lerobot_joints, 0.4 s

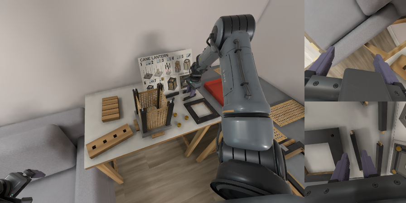R joints -34 129 -55 85 6 37 -116, 237 -756 66, 0 0 -100, 78 -62 0, 30. L joints 39 -11 -6 83 -12 -108 23, 638 95 127, 25 -7 -96, 0 -100 7, 94. Torso joints 412. Base. Head -63 48. Camera 196 -70 683, 30 -59 -75, -89 -46 0
{"right_j1.pos": -34.5, "right_j2.pos": 129.1, "right_j3.pos": -54.8, "right_j4.pos": 84.5, "right_j5.pos": 6.4, "right_j6.pos": 36.9, "right_j7.pos": -116.1, "right_grip.pos": 32, "left_j1.pos": 39.2, "left_j2.pos": -11.3, "left_j3.pos": -5.9, "left_j4.pos": 82.8, "left_j5.pos": -12.2, "left_j6.pos": -108.2, "left_j7.pos": 23.0, "left_grip.pos": 100, "t1.pos": 411.7, "forward.pos": 0.0, "left.pos": 0.0, "turn_left.pos": 0.0, "pan.pos": -62.9, "tilt.pos": 48.5}

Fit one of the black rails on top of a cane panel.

{"right_j1.pos": -35.9, "right_j2.pos": 128.8, "right_j3.pos": -53.6, "right_j4.pos": 84.4, "right_j5.pos": 6.6, "right_j6.pos": 36.2, "right_j7.pos": -117.5, "right_grip.pos": 32, "left_j1.pos": 39.2, "left_j2.pos": -11.3, "left_j3.pos": -5.9, "left_j4.pos": 82.8, "left_j5.pos": -12.3, "left_j6.pos": -108.2, "left_j7.pos": 23.0, "left_grip.pos": 100, "t1.pos": 411.8, "forward.pos": 0.1, "left.pos": 0.1, "turn_left.pos": 0.0, "pan.pos": -62.9, "tilt.pos": 48.5}
